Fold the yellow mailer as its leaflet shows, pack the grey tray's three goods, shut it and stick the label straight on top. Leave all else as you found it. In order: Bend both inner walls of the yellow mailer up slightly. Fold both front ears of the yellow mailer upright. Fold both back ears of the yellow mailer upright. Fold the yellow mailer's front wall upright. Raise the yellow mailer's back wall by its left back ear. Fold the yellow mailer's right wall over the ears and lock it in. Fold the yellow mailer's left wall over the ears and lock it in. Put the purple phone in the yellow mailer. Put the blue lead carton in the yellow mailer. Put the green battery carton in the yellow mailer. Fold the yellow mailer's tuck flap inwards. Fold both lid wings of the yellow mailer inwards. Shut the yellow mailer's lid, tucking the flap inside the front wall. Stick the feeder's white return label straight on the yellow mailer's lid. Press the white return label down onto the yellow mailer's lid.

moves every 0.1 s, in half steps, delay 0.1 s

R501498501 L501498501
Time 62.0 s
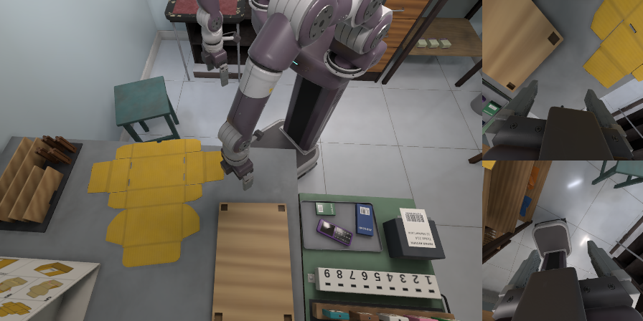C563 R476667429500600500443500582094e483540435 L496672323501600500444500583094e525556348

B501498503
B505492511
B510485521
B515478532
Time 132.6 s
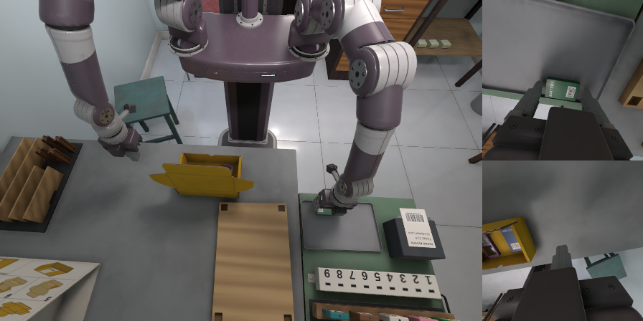C563 R415663336500600500400500509000e431544366 L570696302500600501400500505077e565578335

L500502500
hold
hold
L501498501499500499477
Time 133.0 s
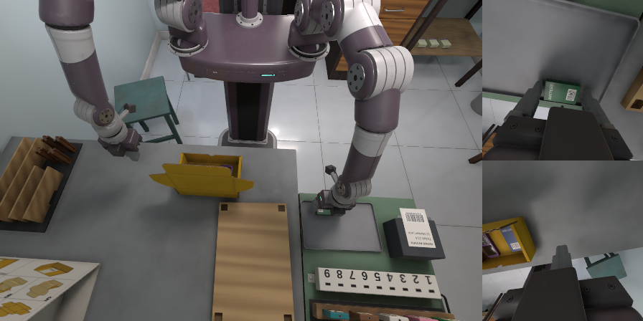C563 R415663336500600500400500509000e431544366 L570697302500600500400500505077e565578335

hold
L500498503500500500500
hold
L499490501
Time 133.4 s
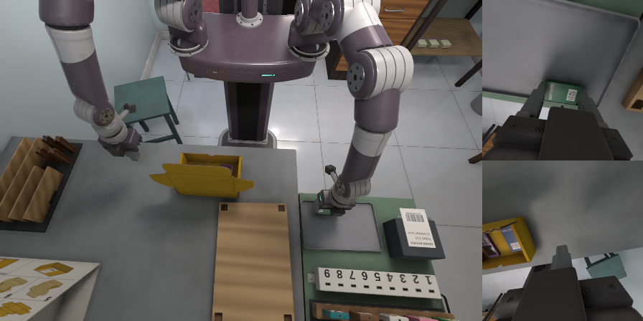C563 R415663337500600500400500509000e431544366 L570697302500600500400500505063e565578335

L496444504
L489400509500506500500
L465404524500532500500
L439432538503558500500
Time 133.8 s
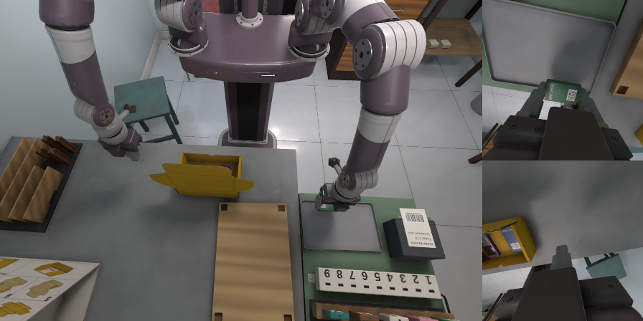C563 R415663337500600500400500509000e431544366 L567681304500600499401501515063e562563340

L424458545503572500500
L418474551503578500500
L417484553501578501500
L417486553501576501500
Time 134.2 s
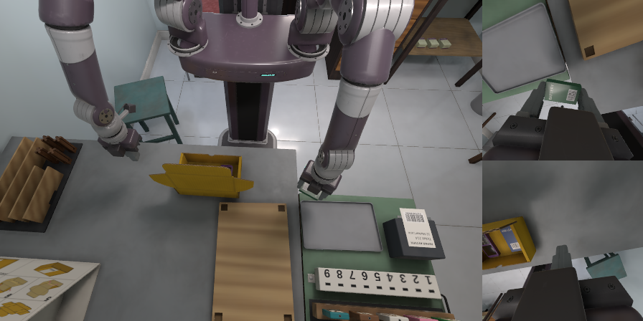C563 R415663336500600500400500509000e431544366 L550675314501600500424501565063e550554345

L414488553500578500500
L412490548500578500500
L411492544501578501500
L407494540501576501500
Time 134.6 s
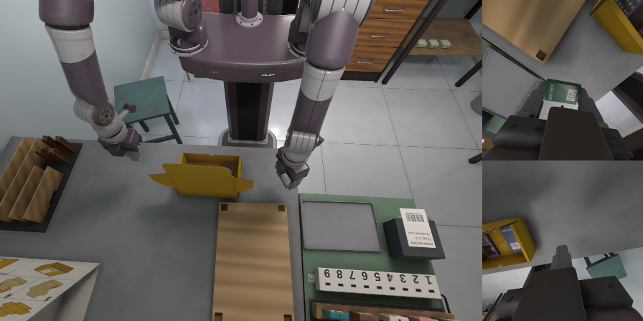C563 R415663337500600500400500509000e431544366 L531673324501600499473501596063e537550350

L398496534501562501500
L391496530501544501500
L381498523501524501500
L376500517
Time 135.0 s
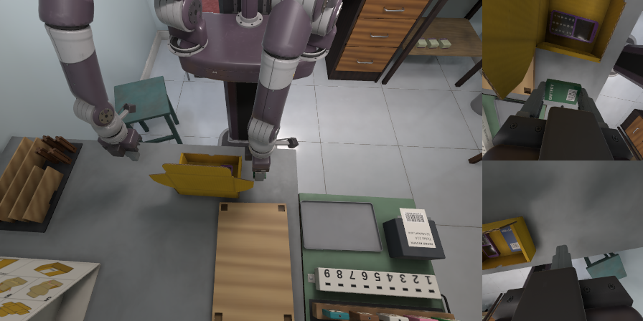C563 R415663337500600500400500509000e431544366 L507672330501600500507500600063e521551355

L371502513500502503500
L370504509
L376516509
L393526509
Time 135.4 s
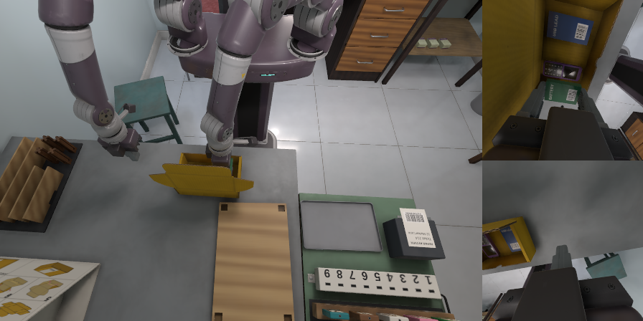C563 R414663337500600500400500509000e431544366 L480674331502600500508500600063e505558360

L438518506
L480506503
hold
L503498503
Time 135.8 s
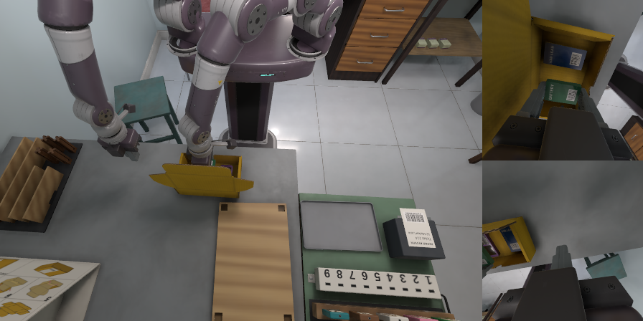C563 R415663337500600500400500509000e431544366 L471677332500600500508500600063e501562361

hold
hold
L501528501
L501558501
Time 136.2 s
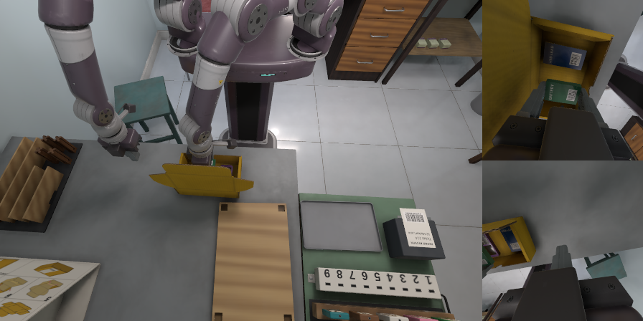C563 R414663337500600500400500509000e431544366 L471679332501600500508500600063e500565360

L501572501
L501572501
L501556501
L501536501
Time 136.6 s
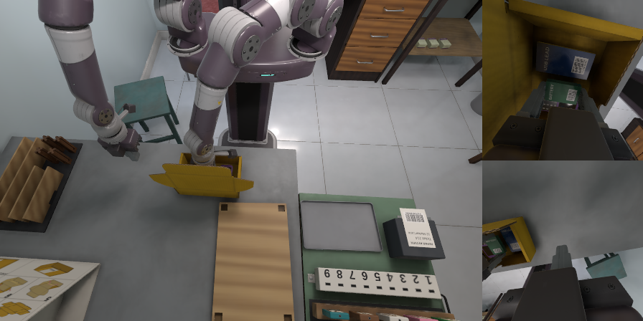C563 R414663336500600500400500509000e431544366 L471694332501600500508500600063e497577358

L501520501
L501508501
L501502501
hold
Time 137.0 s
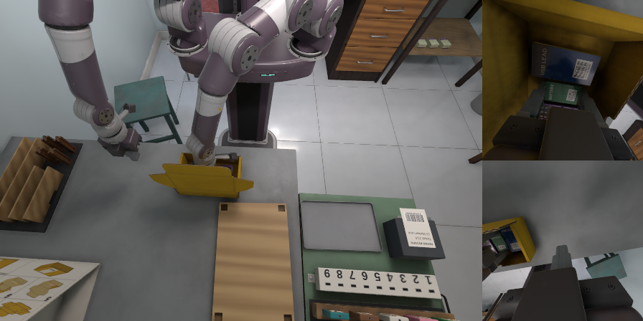C563 R415663337500600500400500509000e431544366 L471697332500600500508500600063e497580357

hold
L501498501500500500510
L501498501500500500508
hold
hold
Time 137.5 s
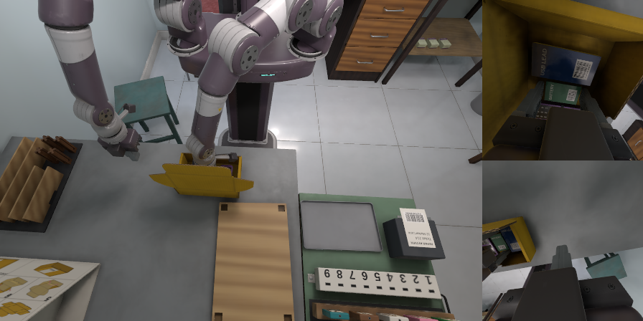C563 R414663337500600500400500509000e431544366 L471697332500600500508500600071e497580357

L501484501
L501456501
L503426503
L503404503
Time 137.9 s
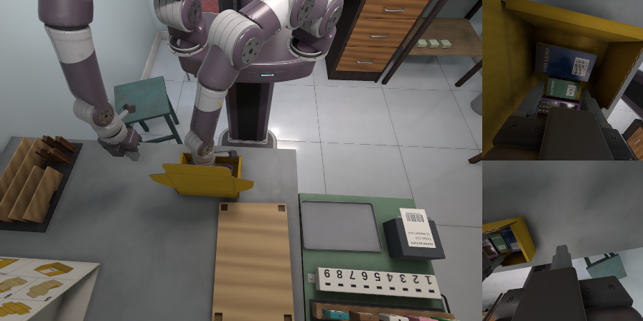C563 R414663336500600500400500509000e431544366 L471688332500600500508500600071e498572359

R513478496 L524412504500498500460
R530446482 L564446507500496500460
R544424473 L588472508503478500460
R548416472 L591480508504452501461
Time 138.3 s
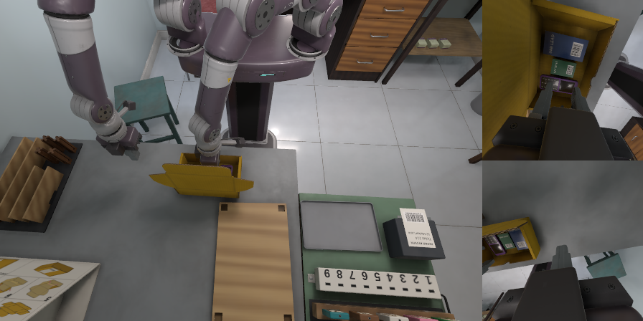C563 R420654333499600500400499509000e436538369 L482675333499600500500500600031e507557360

R545416472 L585480505503436500500
R547418470 L581480504503430500500
R552424470 L579480500503428500500
R561430470 L582480494503428500500
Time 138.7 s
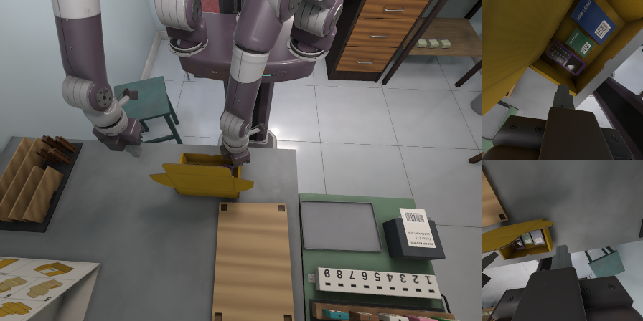C563 R430636326499600500400499509000e445530374 L499671333498600501451498587000e518550358

R572442470 L579478486503430500500
R583456470 L575476479504428501500
R590474471500498497500 L561474464504428501500
R593492474 L537470446501428501500
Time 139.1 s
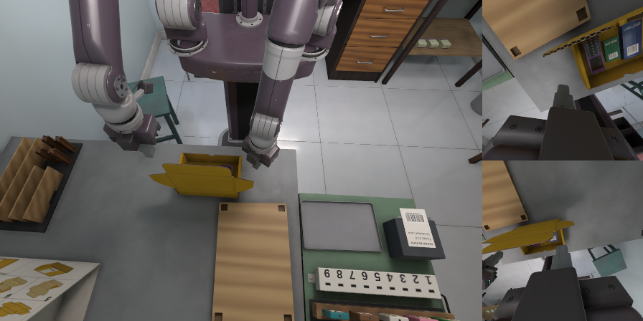C563 R447627319499600500400499508000e453528375 L515666328496600502413495550000e529546355

R593506477 L511470432500434500500
R593516483 L491472424503442500500
R572516490 L486478441501460501500
R534508497 L493490473500482500500
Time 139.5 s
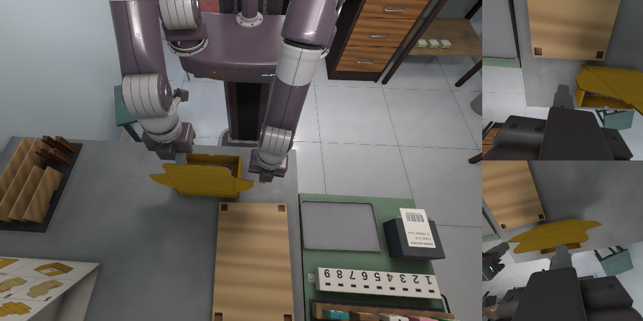C563 R465630315499600500400499508000e461530371 L515661313495600501401495509000e531546352

hold
R501498504
hold
hold
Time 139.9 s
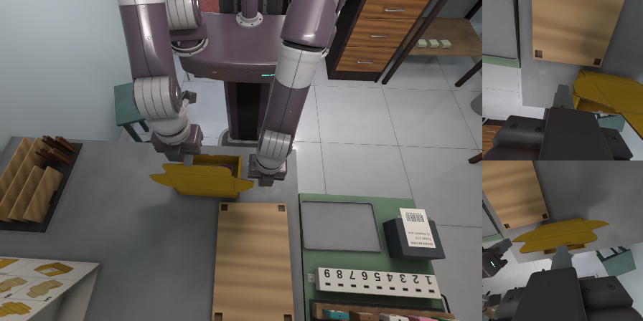C563 R466630315500600500400500508000e462530371 L514660312495600501400495508000e531547352

hold
R503498500
hold
hold
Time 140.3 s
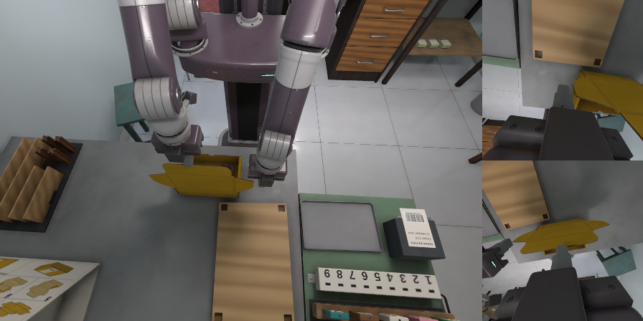C563 R467630315500600500400500508000e462530370 L514660312495600501400495508000e531547352

hold
R501514501
R501528501
R501526510
R501516521
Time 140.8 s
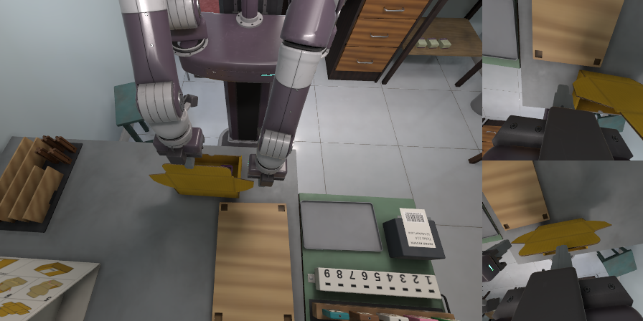C563 R467634315500600500400500508000e462532369 L514660312495600501400495508000e531547352

R503514534
R504518544
R504526552
R504536558
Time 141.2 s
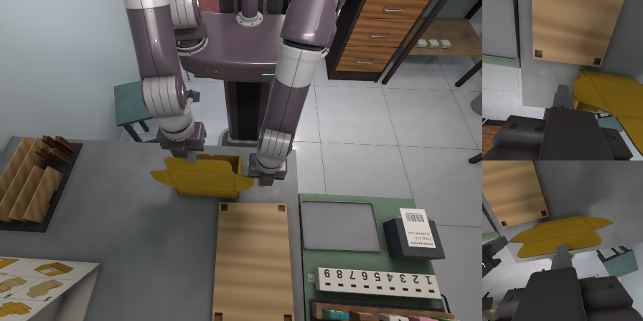C563 R467634322500600499400500508000e462529374 L514660313495600501400495508000e531547351

R504548555
R504554547503498500500
R504552535
R503550528
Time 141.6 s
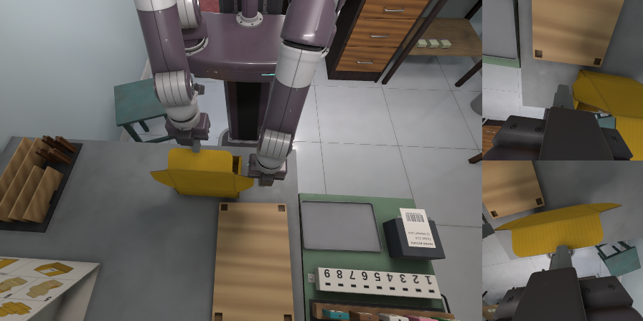C563 R468643333500600500400500507000e463531374 L514660312495600501400495508000e531547351

R503548525
R503546523
R501548518
R501546518
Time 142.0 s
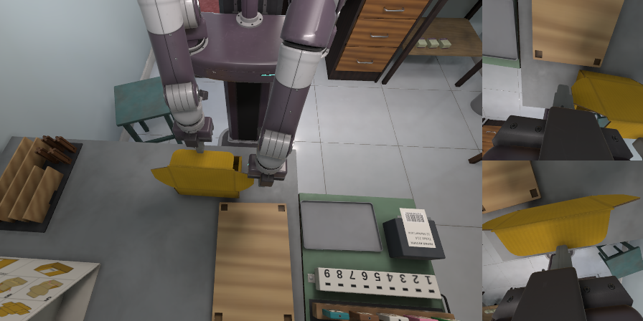C563 R469654338500600500400500507000e464536370 L514660312495600501400495508000e531547352

R503536531 L500498500
R497526548
R470520558499500499500
R437516558
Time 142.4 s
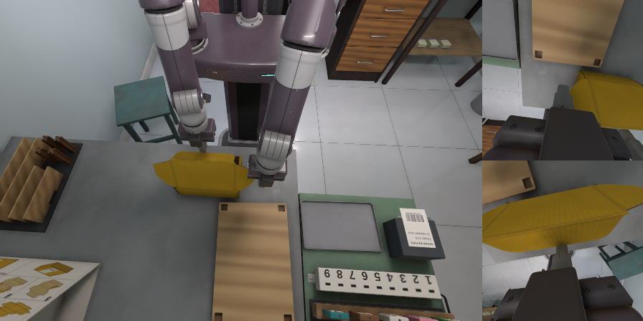C563 R468661345500600500400500507000e463538369 L514660312495600501400495508000e531547352

R408508538500500497500
R391500513
R385498499
R387496492500500500500
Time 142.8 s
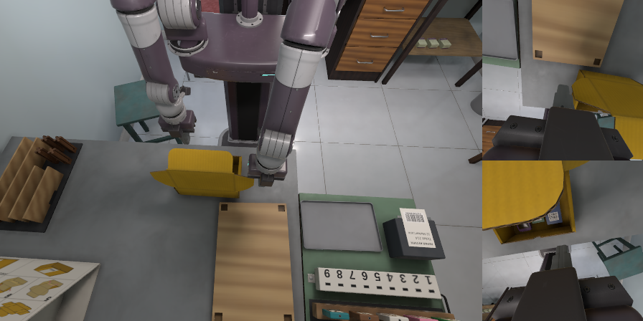C563 R448663351503600500400503507000e447538371 L514660312495600501400495508000e531547352

R394494473
R408492451501500501500
R439492422501500501500
R470492400500500500500
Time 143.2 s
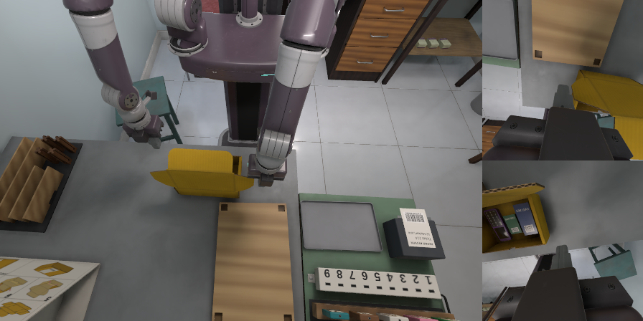C563 R427662343505600500400505507000e436542369 L514660312495600501400495508000e531547352

R491490390
R500488395497500500500
R504490434
hold
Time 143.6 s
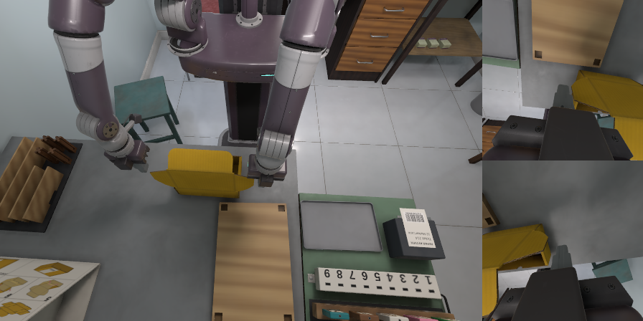C563 R425661321505600500400505507000e436548360 L514660312495600501400495508000e531547352

R501496499
hold
hold
hold
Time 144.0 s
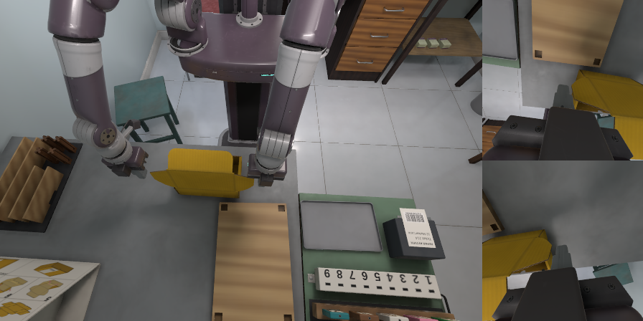C563 R425661320505600500400505507000e436548360 L514660312495600501400495508000e531547352

R517498497 L486500503
R531498497 L472500506
R527498510 L479498516
R517500523 L492500525
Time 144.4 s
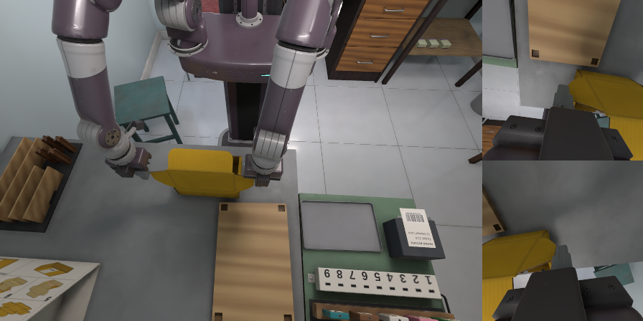C563 R428661320505600500400505507000e439547360 L511660313495600501400495508000e529547352

R514502537504500499500 L493502535503500500500
R517506545508500497500 L492506545507500501500
R520514551511500497500 L490514552508500503500
R524520555511500497500 L486520557510500501500
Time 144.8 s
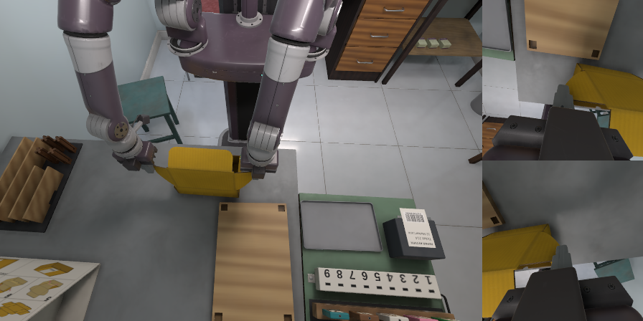C563 R431662327505600503400505507000e440546362 L510661321496600504400496508000e527546355

R530526552511500497500 L480526554513500501500
R534530545514502497500 L476528550514500500500
R535524532514502494500 L473524538514500503500
R535518521513500490500 L469518526514498508500
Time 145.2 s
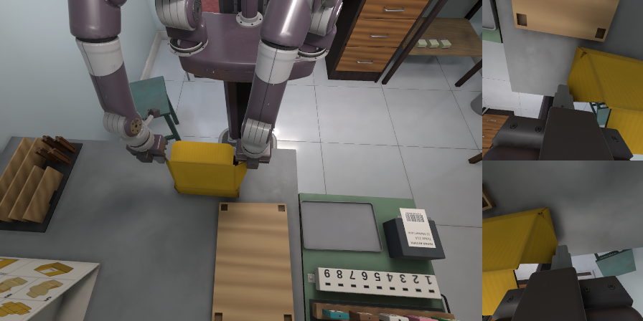C563 R437667337507599512401506508000e442548360 L505667332496599512400495507000e523549355

R541512507510500490500 L462512513511498511500
R542510497506502491500 L460508503507498510500
R527504496 L476504499
R511500500 L492500500
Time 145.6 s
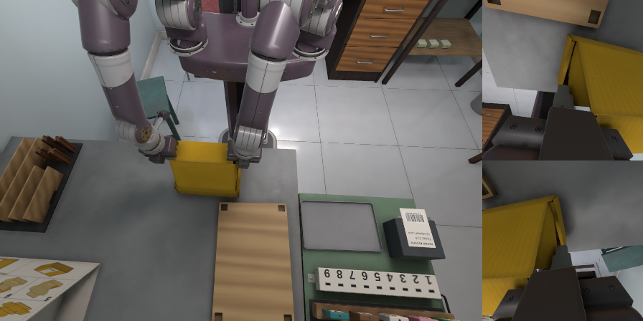C563 R445670338513597518401511510000e444551358 L497669334490598520401489505000e520553353

hold
hold
hold
R500496503510500499500 L500496500510502499500
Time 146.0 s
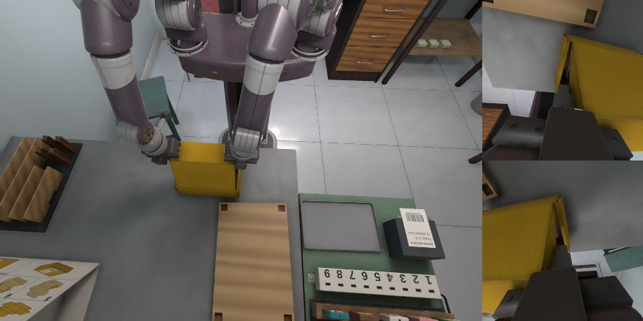C563 R445670338513597518401512510000e444551358 L497670334490598520401488505000e520553353

R501496504516502499500 L499496501516502499500
R503510511500502500500 L500510511500500500500
R506526523480500500500 L500524523480500503500
R506534528470500501500 L501534530472500503500
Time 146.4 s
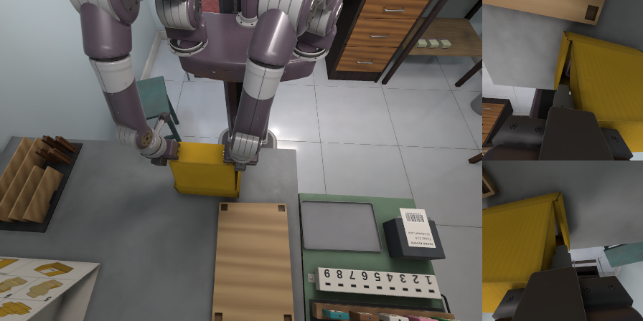C563 R446671340515597519401513511000e444551358 L496670335489597521401488505000e519553354

R504536524469500503500 L503536525470500501500
R503534517472500506500 L503534517470500501500
R497528514476500504500 L504530513475500500500
R487504513486498503500 L506518511484500499500
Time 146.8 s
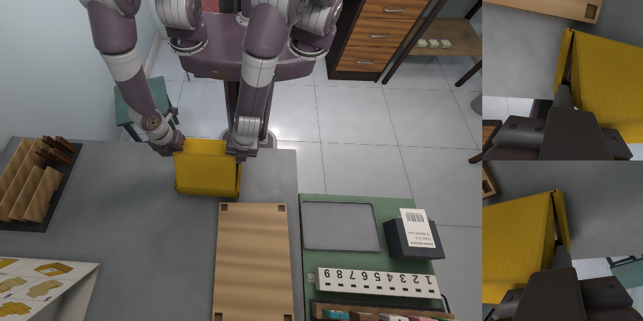C563 R446678344513599497401513508000e444555367 L496678340487599499401487508000e517555360

R476474510496498504500 L504506507
R475448503506496511500
R482432496513490518500
R490424493514482520500e520428480
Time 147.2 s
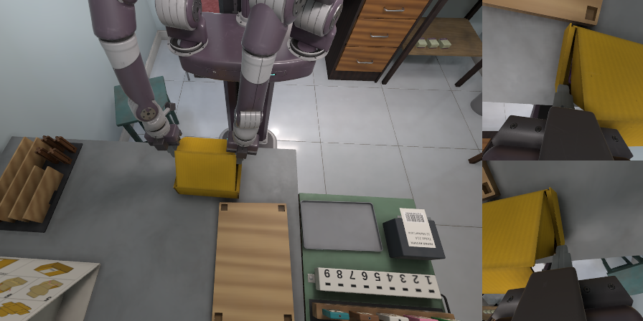C563 R441671345507600496400507505000e443544365 L497679340488599494401488509000e517556362

R500416492511462511500
R514410491509440506500
R538432487508422500500
R557462483510412496540
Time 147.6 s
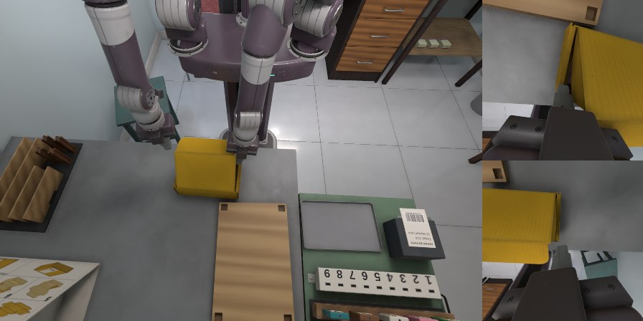C563 R443653343500600503404501471000e450532371 L497679340488599494401488509000e517556362

R565486483510408493540
R568498486508408491540
R565508489508412489540
R562518491508418489530
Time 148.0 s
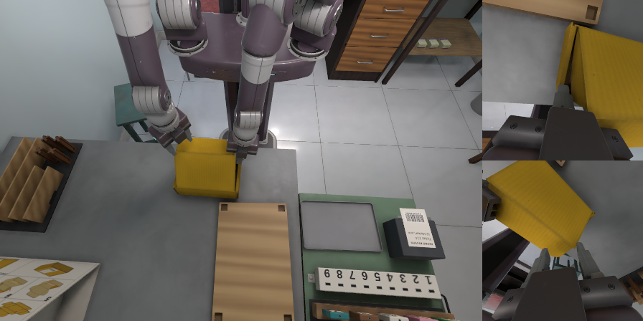C563 R457651339501599511445509417072e458534368 L497679340488599494401488509000e517556362

R554530494507428490500
R542534497507442490500
R523522500504468493500
R507506501
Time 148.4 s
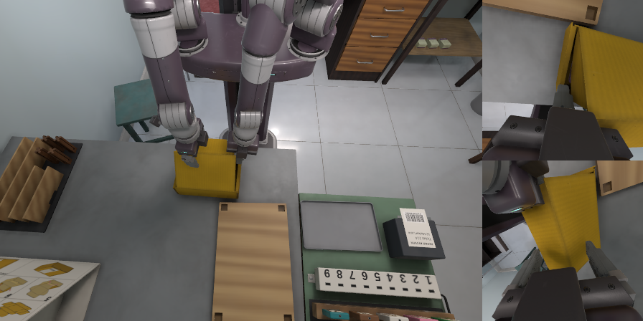C563 R467657338501598517490517402088e463540362 L497679340488599494401488509000e517556362

hold
hold
hold
R500502500
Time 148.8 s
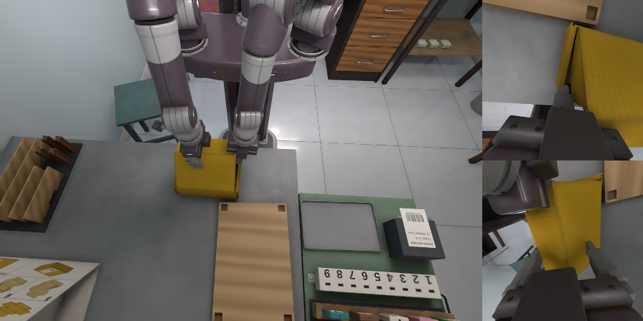C563 R467657338501599517492517402088e463540362 L497679340488599494401488509000e517556362

R499516496
R497532494497502500500
R499536490500502500500
R497532489507502499497
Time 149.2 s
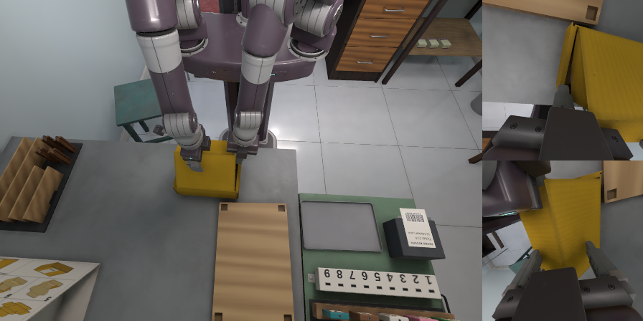C563 R467663336502598517491517402088e463544358 L497679340488599494401488509000e517556362

R499528490510500499500
R500526492508500500495 L501498501
R500520494499500501500 L516488501
R501516499490500501494 L537474500497504500526
